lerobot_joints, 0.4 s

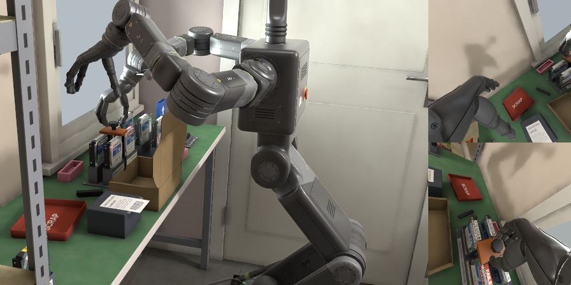R joints 97 17 -100 89 -103 47 -150, 514 65 948, 0 0 -100, 66 75 0, 44, tips 15 17 125, 21 76 125, 4 77 125, -13 76 122, -28 79 110. L joints 124 83 -90 119 85 -87 39, 398 381 1137, 0 0 -100, -100 -7 0, 96, tips 15 12 123, 21 -106 124, 4 -106 125, -13 -107 122, -28 -104 102. Torso joints 291. Base. Camera -247 1502 1452, 26 -91 -33, -96 -29 5
{"right_j1.pos": 96.6, "right_j2.pos": 17.3, "right_j3.pos": -100.3, "right_j4.pos": 89.0, "right_j5.pos": -103.4, "right_j6.pos": 47.5, "right_j7.pos": -149.9, "right_grip.pos": 46, "right_thumb_x.pos": 15.0, "right_thumb_y.pos": 17.3, "right_thumb_z.pos": 124.6, "right_index_x.pos": 21.1, "right_index_y.pos": 75.8, "right_index_z.pos": 125.1, "right_middle_x.pos": 4.1, "right_middle_y.pos": 76.9, "right_middle_z.pos": 125.0, "right_ring_x.pos": -12.6, "right_ring_y.pos": 76.5, "right_ring_z.pos": 121.8, "right_little_x.pos": -28.0, "right_little_y.pos": 79.2, "right_little_z.pos": 109.6, "left_j1.pos": 123.9, "left_j2.pos": 83.4, "left_j3.pos": -90.3, "left_j4.pos": 118.9, "left_j5.pos": 84.7, "left_j6.pos": -86.7, "left_j7.pos": 38.9, "left_grip.pos": 100, "left_thumb_x.pos": 15.1, "left_thumb_y.pos": 12.0, "left_thumb_z.pos": 123.1, "left_index_x.pos": 21.1, "left_index_y.pos": -105.7, "left_index_z.pos": 124.2, "left_middle_x.pos": 4.0, "left_middle_y.pos": -106.2, "left_middle_z.pos": 125.3, "left_ring_x.pos": -12.5, "left_ring_y.pos": -106.9, "left_ring_z.pos": 121.5, "left_little_x.pos": -28.1, "left_little_y.pos": -104.4, "left_little_z.pos": 102.2, "t1.pos": 290.7, "forward.pos": 0.0, "left.pos": 0.0, "turn_left.pos": 0.0}

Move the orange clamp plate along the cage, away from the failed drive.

{"right_j1.pos": 96.5, "right_j2.pos": 17.3, "right_j3.pos": -100.4, "right_j4.pos": 89.0, "right_j5.pos": -103.5, "right_j6.pos": 47.4, "right_j7.pos": -149.8, "right_grip.pos": 41, "right_thumb_x.pos": 15.0, "right_thumb_y.pos": 21.9, "right_thumb_z.pos": 123.6, "right_index_x.pos": 21.1, "right_index_y.pos": 72.8, "right_index_z.pos": 125.1, "right_middle_x.pos": 4.1, "right_middle_y.pos": 73.8, "right_middle_z.pos": 124.9, "right_ring_x.pos": -12.6, "right_ring_y.pos": 72.0, "right_ring_z.pos": 121.8, "right_little_x.pos": -28.0, "right_little_y.pos": 76.8, "right_little_z.pos": 109.6, "left_j1.pos": 123.9, "left_j2.pos": 83.4, "left_j3.pos": -90.3, "left_j4.pos": 118.9, "left_j5.pos": 84.7, "left_j6.pos": -86.7, "left_j7.pos": 38.9, "left_grip.pos": 100, "left_thumb_x.pos": 15.1, "left_thumb_y.pos": 12.0, "left_thumb_z.pos": 123.1, "left_index_x.pos": 21.1, "left_index_y.pos": -105.7, "left_index_z.pos": 124.2, "left_middle_x.pos": 4.0, "left_middle_y.pos": -106.2, "left_middle_z.pos": 125.3, "left_ring_x.pos": -12.5, "left_ring_y.pos": -106.9, "left_ring_z.pos": 121.5, "left_little_x.pos": -28.1, "left_little_y.pos": -104.4, "left_little_z.pos": 102.2, "t1.pos": 290.7, "forward.pos": -0.1, "left.pos": 0.0, "turn_left.pos": 0.0}
